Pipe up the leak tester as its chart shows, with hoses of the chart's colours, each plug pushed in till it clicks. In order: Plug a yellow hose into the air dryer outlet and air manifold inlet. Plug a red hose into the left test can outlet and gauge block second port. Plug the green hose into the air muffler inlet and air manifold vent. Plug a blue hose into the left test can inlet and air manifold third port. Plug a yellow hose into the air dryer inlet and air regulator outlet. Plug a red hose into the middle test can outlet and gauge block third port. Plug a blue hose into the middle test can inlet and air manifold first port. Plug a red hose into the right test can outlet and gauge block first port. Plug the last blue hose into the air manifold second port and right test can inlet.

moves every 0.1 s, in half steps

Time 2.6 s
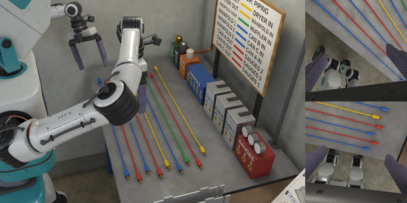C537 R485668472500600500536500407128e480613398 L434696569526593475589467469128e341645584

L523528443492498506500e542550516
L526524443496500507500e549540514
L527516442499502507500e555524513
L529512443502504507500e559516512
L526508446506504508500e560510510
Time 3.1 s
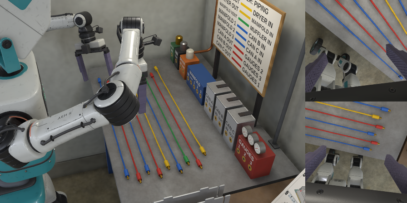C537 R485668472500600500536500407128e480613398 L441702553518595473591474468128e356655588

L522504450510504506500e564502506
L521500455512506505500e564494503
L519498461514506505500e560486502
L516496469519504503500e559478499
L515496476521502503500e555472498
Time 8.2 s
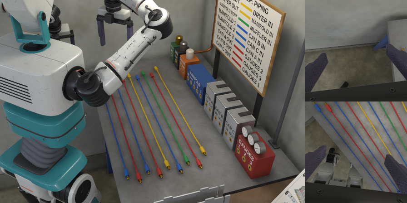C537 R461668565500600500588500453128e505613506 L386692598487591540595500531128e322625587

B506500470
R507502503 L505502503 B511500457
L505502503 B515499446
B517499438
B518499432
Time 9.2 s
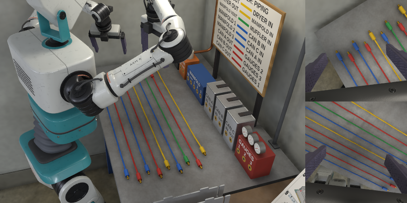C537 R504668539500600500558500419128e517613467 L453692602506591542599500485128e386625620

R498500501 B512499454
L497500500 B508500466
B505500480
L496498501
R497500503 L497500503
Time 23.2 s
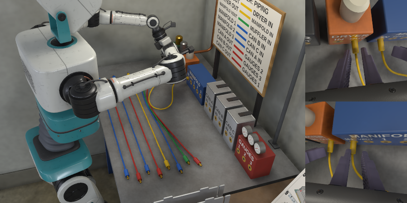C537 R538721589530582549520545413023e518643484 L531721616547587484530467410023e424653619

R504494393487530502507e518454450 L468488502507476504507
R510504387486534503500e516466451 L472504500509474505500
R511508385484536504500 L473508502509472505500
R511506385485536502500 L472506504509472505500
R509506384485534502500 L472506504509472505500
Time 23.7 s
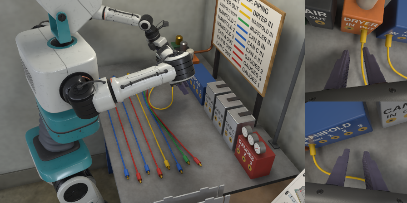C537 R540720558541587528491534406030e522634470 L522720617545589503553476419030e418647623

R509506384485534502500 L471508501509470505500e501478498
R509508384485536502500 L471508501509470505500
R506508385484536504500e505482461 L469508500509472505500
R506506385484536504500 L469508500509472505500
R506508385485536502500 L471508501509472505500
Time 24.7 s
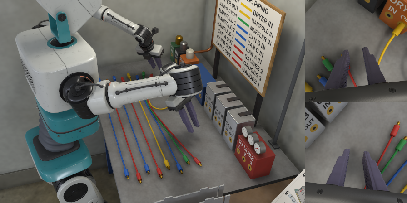C537 R543725495538590477433509427030e525630444 L506725617525588539590493457030e423642620

R503510387485534502500e500520446 L468512499510472506500
R502510389485534502500e497520442 L468510499509474505500
R501508405487530502500e496524449 L475508499507478504500
R502506427490522501500e495526457 L481506500505484503500
R502504457493514500500e498518473 L488504500503490502500
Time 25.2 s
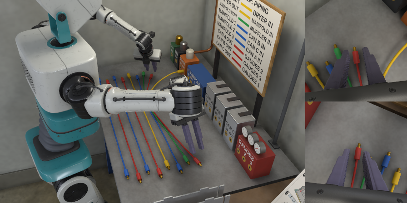C537 R544727468527586457415500448030e524636429 L498727617512586550598499478030e428643617

R500500484e500508493
Re501500503
R499500502
hold
R502510501 L500510500
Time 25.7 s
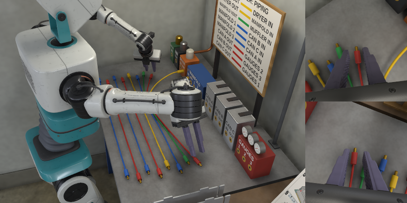C537 R543727466525586455413500450030e524637428 L498727617511586550598500480030e428643617

R501524503 L500524500500498500500
R501538503 L500538500
R502546501 L501544498
R500540500 L500538500
R500526500 L500526500
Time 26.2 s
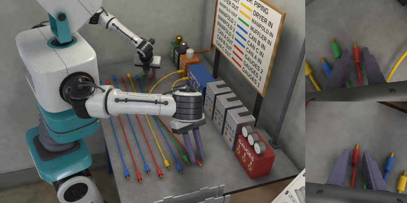C537 R544737466525586455413499450030e525642431 L498737617510586551598500481030e430649616

R499514502 L500514500
hold
hold
R498500499500500500471 L500500500500500500471
L500500500
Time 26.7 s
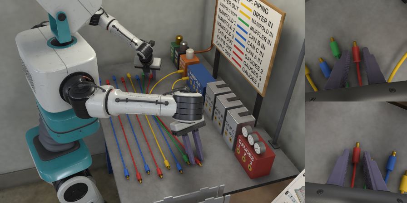C537 R544738466525586455413500450029e525643431 L498738617510586551598500481030e431650616

hold
hold
hold
hold
hold
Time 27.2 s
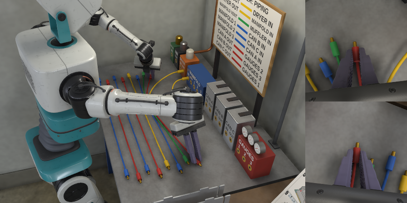C537 R543738466525586455413500450015e525643431 L498738617510586551598500481015e431650616

R501484503 L502486497
R499462509500498500500 L503466490
R504444509502492501500 L512446479498504499500e501468498
R514432508503482499500 L523434465497510498500e506462494
R527444502504474498500 L539442451495520497500e511466490
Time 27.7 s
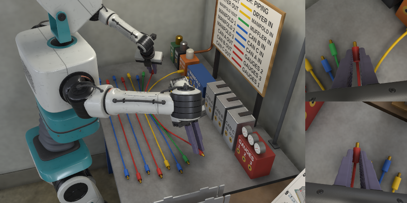C537 R546725468530586460419501442015e524637428 L502726611515586548597498475015e431644615

R534466495504468498500 L551462442494526494500
R536480491503466499500 L559474437492530493500
R536484491504466498500e479506445 L560480436492532493500
R536484491504466498500e476514439 L558482435494532491500
R532484489504464498500 L558482430492532490500
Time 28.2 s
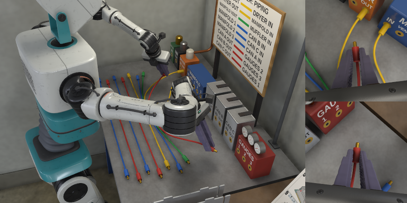C537 R555720465542587475442505419015e518637413 L518719593533587536585490448015e436641612

R531486491505464499500 L557484429491530492500e518500485
R531488491505466499500 L554488425492530493500e524498479
R530492490505466499500 L553490420494532491500e525502478
R527494490504466498500e462528447 L552494414492532490500e527510479
R525494489504466498500 L551496412491530492500e527512474
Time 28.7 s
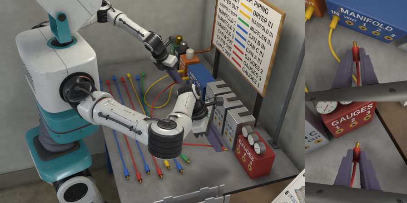C537 R563717463549587495472509404015e509642398 L533716571547587517565479427015e443642606

R524496487504466498500 L549498411492530493500e530512469
R523500488505464499500 L544502407494530491500e526518472
R519504488505464499500 L541504408494528491500e530520466
R519504488505466499500 L541506408492526493500e530518462
R520506486505466499500 L540508407492528493500e528518461
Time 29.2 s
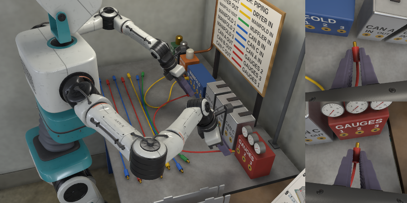C537 R569718459548586516506515401015e498647387 L545718545554584498542471414015e451646596

R520510486504464498500 L541512413494526491500e525524462
R521518489504466498500 L540522422492524493500e525530459
R522532495503476499500 L534532448494516494500
R522542499501488498500 L525540482498508496500
R512532503 L512530500
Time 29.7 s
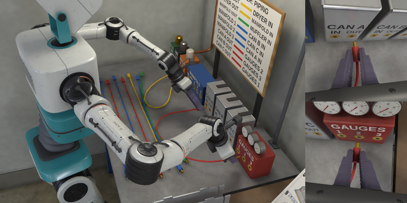C537 R575725457545585528527517405015e495649385 L554725531557581486526466410015e457654586

R504512500 L503512502
R500502500500500500500
hold
R500500500
hold
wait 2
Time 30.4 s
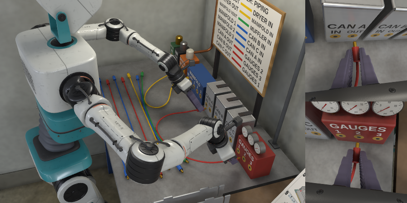C537 R575726457545585528527517405015e496649385 L554726531557581486526466410015e457655586

R506510501 L508510502
R514518504499500502500 L514518504499500502500
R517516506 L517514503
R519506507 L519504504
R517500506 L517500506
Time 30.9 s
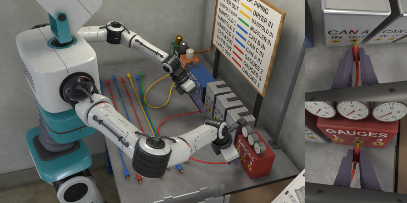C537 R580729459544585528527517405015e500648388 L558729532556581485526465410015e458658583

R516498505 L516500508
R510498503 L511500504
R508498502
hold
hold
R514500504 L513498506
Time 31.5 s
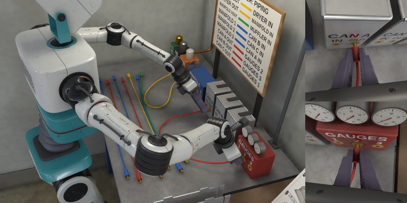C537 R581729459543586527527517405015e501648390 L559729533555582485526466410015e459659581

R522500506 L521498508
R525500508 L527500509
R530500509 L528500508
L528500508
R519500507 L520500505
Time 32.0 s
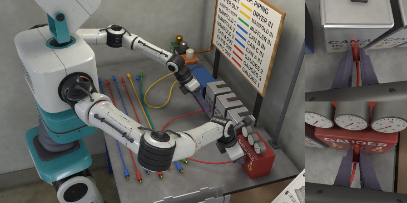C537 R583729460542586527527516405015e504647392 L561729533555582485527466410015e460660578

R506498501502500497500 L506498501
R496498500 L496498500
R494498499 L494498499
L494498499
hold
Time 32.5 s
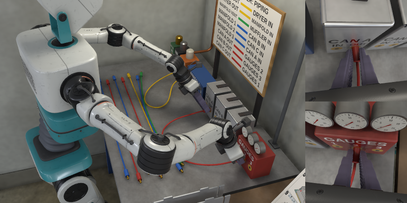C537 R583729460544586528527517405015e502647390 L561729533556581485526465410015e459659580

hold
hold
R494498499
R494498499500500500510 L494498499501500503510
R494498499500500500508 L494498499501500503508e501490498
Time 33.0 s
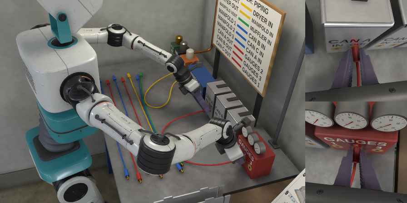C537 R583729460544585528527517405015e502647390 L561729533556582485526466410015e459659580

hold
L494498499500500500500
hold
L499500502
R495490497 L493490500
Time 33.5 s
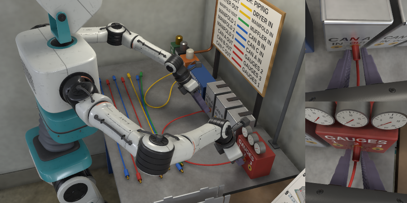C537 R582729459544585528527517405023e502648390 L560729533556582485526466410023e459658580

R485470491 L480468502
R468456490499506502500 L463456515502494501500
R455456494497516501500 L446458540502484504500
R450468498497524501500 L436472564503476507500e469460559
R451490503495532501500 L433490581505470508500e468468553
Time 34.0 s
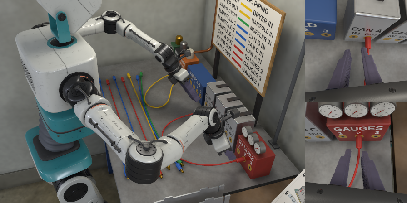C537 R571719458547586520514515402023e495649385 L547719544555583495539469414023e454649592

R453504509495536501506 L434504586506466509506e468472546
R453508509495536501500 L433508588508464510500
R454506507496534502500 L432508590507464511500
R453506509496534502500 L432508590507464511500
R450508509493536503500 L430508589508464510500e470486531
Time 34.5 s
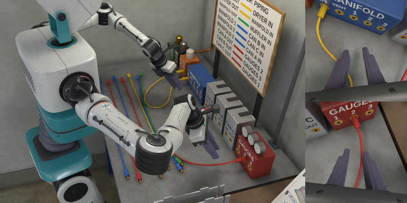C537 R558721460549587499480511403029e501647389 L529721568546587518568478430029e444644604

R451510508493536503500 L430510589506462509500e468484530
R451508508495536501500 L430508589506462509500
R450508509496536502500 L428510588508464510500
R450508510495536501500 L430510589508464510500
R449510507495536501500 L428512588507464511500e470494522
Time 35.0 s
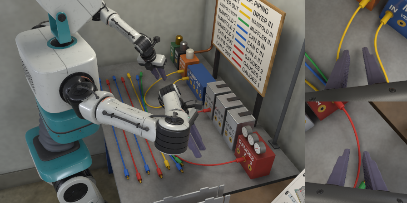C537 R544723463544587478448505415029e513644403 L509723592530588537589488457029e435643613

R449512507495536501500 L428512585507464511500e468494523
R448512508495536501500 L431510584506464509500e465500523
R449510511496536502500 L428512585506464509500e466504522
R449510511496536502500 L429510583508464510500e467504520
R454510507496530502500 L437510574506468509500e476502513
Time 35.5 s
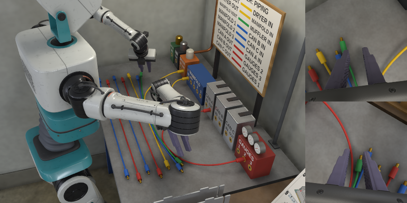C537 R530726465533586461422501437029e522644420 L490726615508587549599498489029e425642619

R464510506496524502500 L450508559506476506500
R476506504497516501500 L468504537505484503500
L486502515
hold
hold
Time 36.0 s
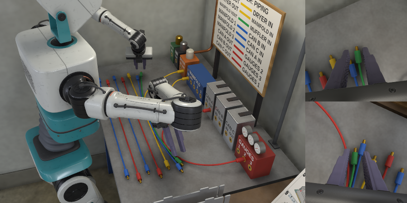C537 R526727466529586457417500445029e524645426 L484727622501586552600500499029e421643621

R500500500
R502508501500500500492 L504512500500498500494
R506522506500498500500 L512530500500496500500
R508532507500496500500 L513538498500496500500
R504534505 L505534499
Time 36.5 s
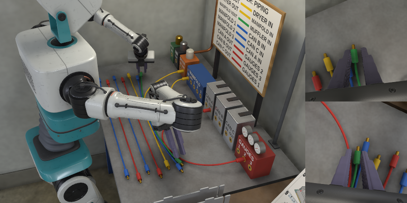C537 R527732467529585457418500443021e525647428 L486733622499586552600500501023e424646620

R499528502 L498524499
R494518499502498501500 L496516500500500500500
R493512496 L500510500
R494510494 L509506501
R497510498 L513508501
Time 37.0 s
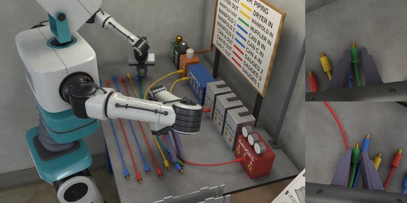C537 R525736466529586458418500443021e525650428 L486736622499585552600500501023e425648619

R500512500 L509514501
R500512500 L504514500
L503506499
hold
hold
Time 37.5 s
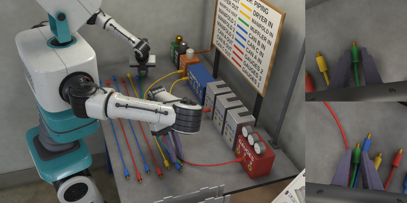C537 R525737466530585457418500443021e525650428 L487738622499586552600500501023e427650618

R500510500500500500479 L500500500500500500477
hold
hold
hold
hold
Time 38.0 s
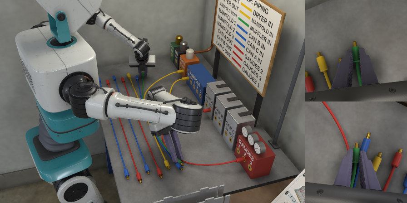C537 R525737466530585457418500443015e525650429 L487738622499586552600500501015e426650618

hold
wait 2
R501496503 L502488497
R498474508e498496499 L504468493e501476498
R503446525502496501500e500472507 L510446495500506500500e503478499
R514430550503488499500e505456526 L521430503501514503500e492462502
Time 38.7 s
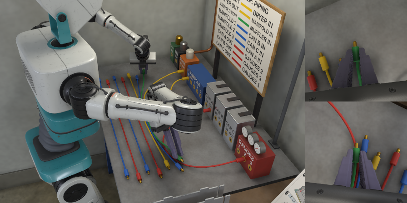C537 R526731469530586458419500441015e525648429 L488731621500585552600500499015e426646619

R526434574503478499500 L531436519501522503500e496460500
R537452590503470499500 L540456531502530504500
R541466599505466499500 L540472538502534504500
R541468602507464497500 L541476541502534504500
R539470603507464497500 L539478540504534505500
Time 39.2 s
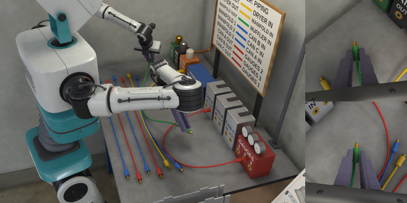C537 R535718493541587471438503421015e526640443 L498719630511585551596504472015e423640619

R534476607505464499500 L537480539505534503500
R526482612505464499500 L533482538503534502500
R518486614508464498500 L529486536502536504500e481492508
R509492613508464498500 L528488535502536504500e484494507
R505498613505466499500 L524492533502534504500e484498507
